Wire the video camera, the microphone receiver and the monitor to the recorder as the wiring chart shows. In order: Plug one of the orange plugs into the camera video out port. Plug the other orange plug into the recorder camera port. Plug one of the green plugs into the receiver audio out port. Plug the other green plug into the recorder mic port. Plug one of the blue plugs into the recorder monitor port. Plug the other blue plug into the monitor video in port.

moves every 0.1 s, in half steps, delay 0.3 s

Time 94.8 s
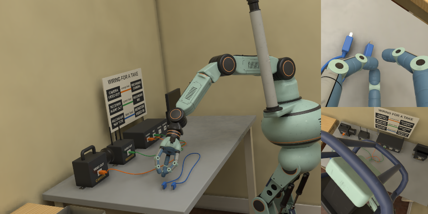C511 R484633576466571438412500548017t500492642i519510647m482510646e566543656

Rt500494504
hold
Rt500484503i491496500m507496501
Rt500484501i492496501
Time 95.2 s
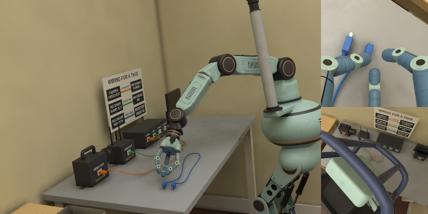C511 R484633576466571438412500548022t500485643i519510647m482510646e566543656

Ri492496500m507496500
Ri494496499m507496499
hold
hold
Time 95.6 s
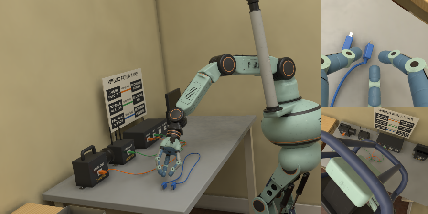C511 R484633576466571438412500548024t500468647i511507648m488507647e566543656

hold
Ri499500500
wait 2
R496506496500494500500
R489512493500488500500
R485520489500484498500
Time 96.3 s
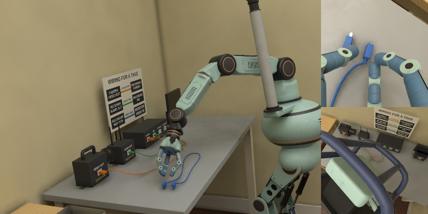C511 R484633576466571438412500548018t500466647i508504647m493504647e566543656

R483526488500484498500
R487528493500490500500
R494526497498496500500
R498522496
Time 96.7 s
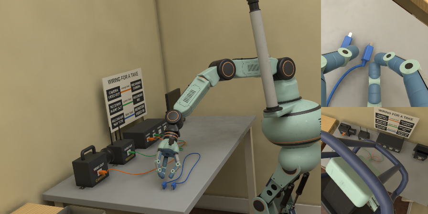C511 R481636574473571435408500539018t500466647i508504647m493504647e565555655

R498520496
R498514496
R498508498
Rm499500501
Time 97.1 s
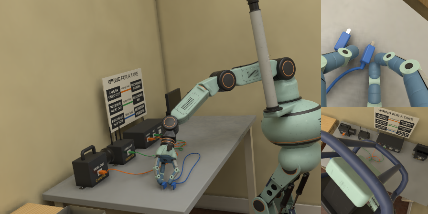C511 R480641573475571434407501536018t500466647i508504647m493504647e564563655

Rm497501502
R502506498m496502503
Rm494503503
Rt500510500m493503503
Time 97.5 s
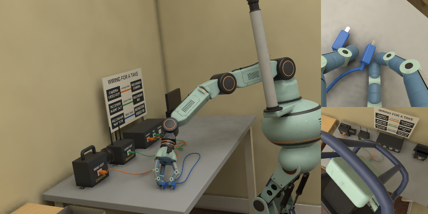C511 R480642573475571434407500536017t500466647i508504647m495503646e565565655

Rt500512501m491503503
Rt500522494m490504504
Rt500523491m489504504
Rt500523488m488504504
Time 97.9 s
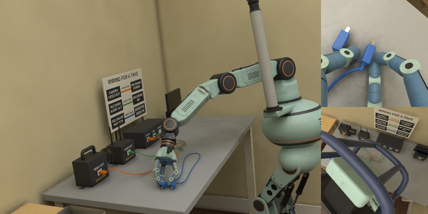C511 R480642573475571434407500536012t500474647i508504647m494504646e565564655

Rt500523488i498496498m487501504
Rt500522487i497491496m487496504
Rt500522487i496485495m487492504
Ri495482493m489490503
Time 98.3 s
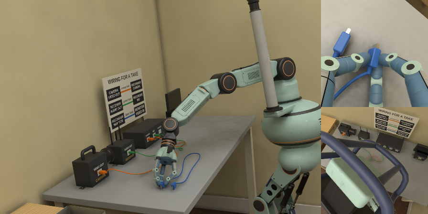C511 R480642573475570434407500536009t500487644i508510648m493509647e565564655

Ri492480491m491489502
Ri491480490m493488501
hold
hold
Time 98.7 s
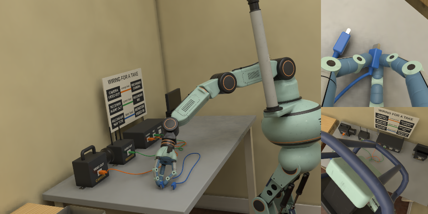C511 R480642573475570434407500536008t500487644i508509648m494509648e565564655

R498498500
R498486500
R500464502
R501444508498502500500i499491498m502492496
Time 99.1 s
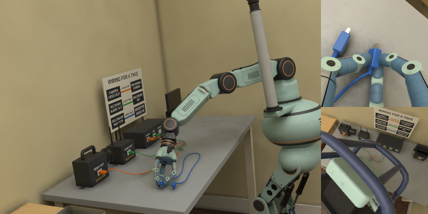C511 R480642573475571434407500536008t500487644i508509648m493509649e565564655

R504444524496506498500i499486497m502491496
R508456541491510495500i497483495m502490496
R510470557487514491500t500519488i494481493m501488496
R513482571485516489500i492480492
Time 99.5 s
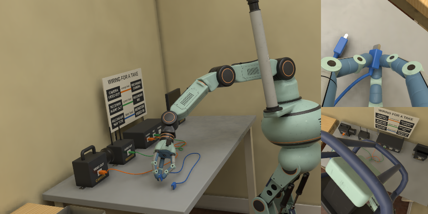C511 R480632575473570433408501538010t500490643i508511648m490511649e564551657

R516490579485518489500i491480491m501488497
R514494587483520490500
R517496593481522490500
R517496599479524488500
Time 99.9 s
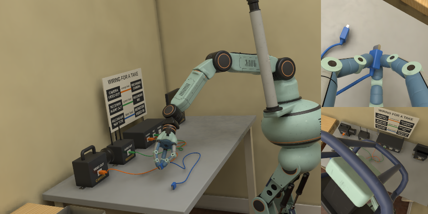C511 R483627590469564429414512549010t500489643i507511648m490511649e563535667

R518496603477524486500
R520496605477524486500
R518496605477526488500
R518496603477526488500
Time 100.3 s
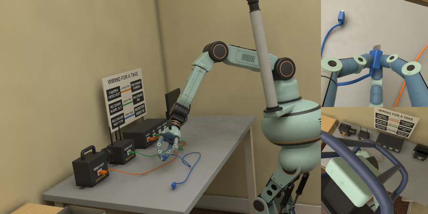C511 R486626612461555426425528560010t500489643i507511648m490510649e563526680

R520498605477526486500
R518496603479526486500
R518496603479524488500
R518494603477524488500
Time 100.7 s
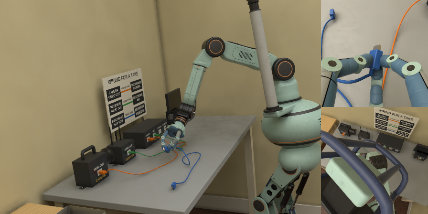C511 R490625635451546426442546567009t500489643i507511648m490510649e563522694

R518496607477526486500
R518496603477526488500
R520496603477526488500
R518496603477526488500
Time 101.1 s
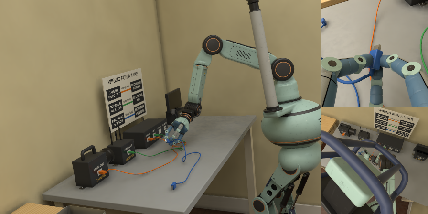C511 R494624659441538429460563567009t500489643i507511648m490510649e564520708

R518496603477526488500
R518496603477526486500
R518496603477526486500
R518496605477526488500
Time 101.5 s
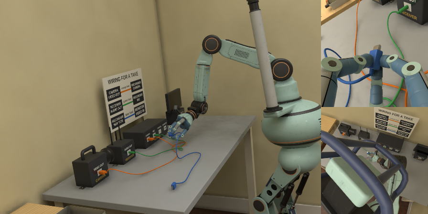C511 R498622682430532436480577561009t500489643i507511648m490510649e567520722

R518494605479526488500
R518494603479526488500
R518496603477526488500
R518496603477526488500
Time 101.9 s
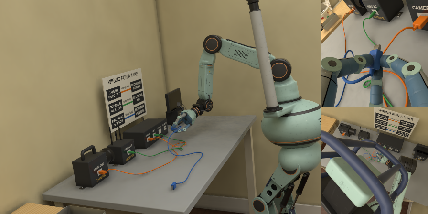C511 R502621706421529445499588548009t500489643i507511648m490510649e572520735

R518494601479526488500
R515496599479526488500
R511502591481522490500
R508508582483520492500
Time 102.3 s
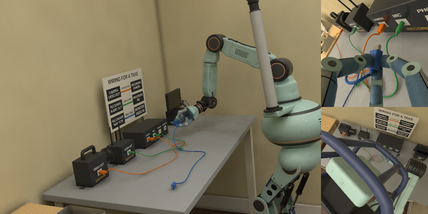C511 R506620729414528456515594531009t500489643i507511648m490510649e579519747

R503516570485518491500
R495522557489514493500
R488528541494508497500
R485536530496506496500
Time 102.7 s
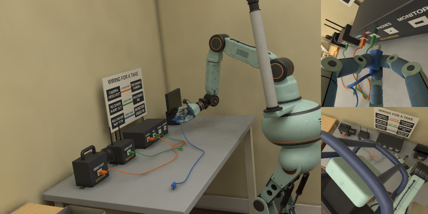C511 R508622748410529466525596514009t500489643i507511648m490510649e584521754

R482540520
R479540514
R485530507
R490520505
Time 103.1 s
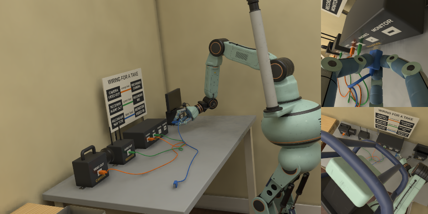C511 R505629755410530469528595509009t500489643i507511648m490510649e582529757

hold
R498502500
hold
hold
